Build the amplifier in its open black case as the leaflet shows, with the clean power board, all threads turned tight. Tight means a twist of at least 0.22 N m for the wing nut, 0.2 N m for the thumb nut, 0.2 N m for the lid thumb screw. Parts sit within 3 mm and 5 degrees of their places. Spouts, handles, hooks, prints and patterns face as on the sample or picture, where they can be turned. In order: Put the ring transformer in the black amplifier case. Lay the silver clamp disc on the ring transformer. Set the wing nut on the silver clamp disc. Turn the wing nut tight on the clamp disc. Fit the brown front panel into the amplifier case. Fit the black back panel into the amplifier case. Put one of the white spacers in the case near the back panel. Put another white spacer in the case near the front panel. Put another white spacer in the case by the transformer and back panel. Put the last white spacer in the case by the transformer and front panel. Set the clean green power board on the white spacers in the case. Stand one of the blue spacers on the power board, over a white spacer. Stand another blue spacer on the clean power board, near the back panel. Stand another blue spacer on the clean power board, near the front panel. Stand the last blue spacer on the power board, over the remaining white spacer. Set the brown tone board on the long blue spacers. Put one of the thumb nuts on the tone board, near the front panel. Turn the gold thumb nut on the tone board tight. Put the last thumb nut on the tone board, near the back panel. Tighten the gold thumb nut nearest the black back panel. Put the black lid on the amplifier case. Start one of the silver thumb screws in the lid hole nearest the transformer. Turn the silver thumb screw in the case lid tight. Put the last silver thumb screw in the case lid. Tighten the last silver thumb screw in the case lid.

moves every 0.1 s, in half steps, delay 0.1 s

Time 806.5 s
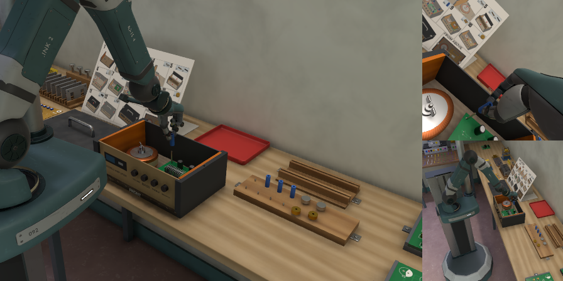C527 R476642531503599510555490583001t515536625i516559625m506544566e437519459

hold
R499514499t501506498
R496530498
R497532500
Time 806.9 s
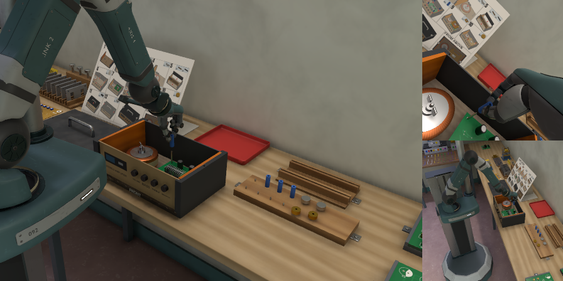C527 R476645531503599510555490583000t515536624i516559625m506544566e438521461

R500528500503500500500
R499524499507500496500
R497524497510500493500
R497526497512500492500
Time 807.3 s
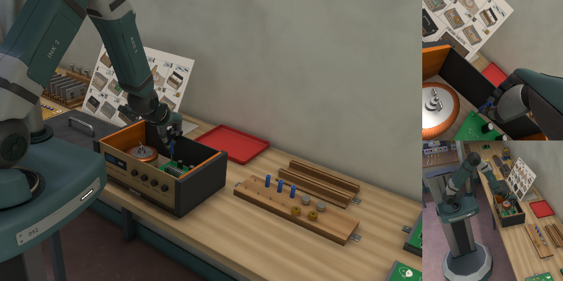C527 R476651531505599514555485582000t515536624i516559625m506544566e440524465

R499526499513500491500
R499528499510500493500
R500530500
R500520500
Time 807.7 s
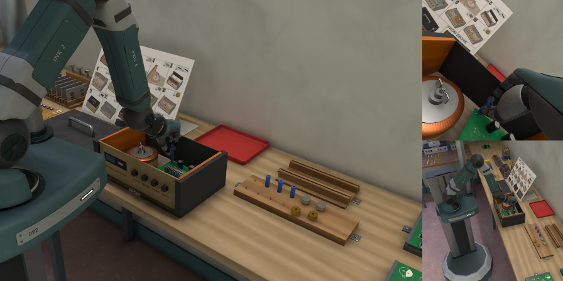C527 R476657531509597521554477581000t515537624i516560626m506544566e443529469

Rt502504499
hold
hold
Rt501503499i500496499
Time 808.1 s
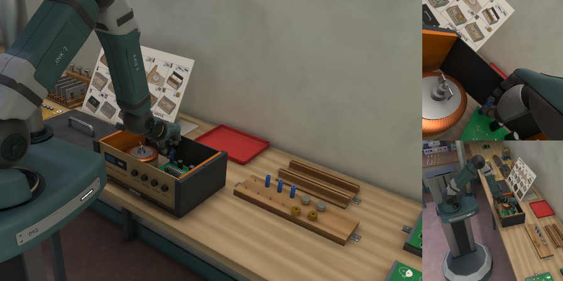C527 R476658531509597521554477581000t516537624i516560626m506544566e443530470

Rt500501500i500499500
Rt500499500i500501500
Rt500497500i500503500
Rt500496500i500503500
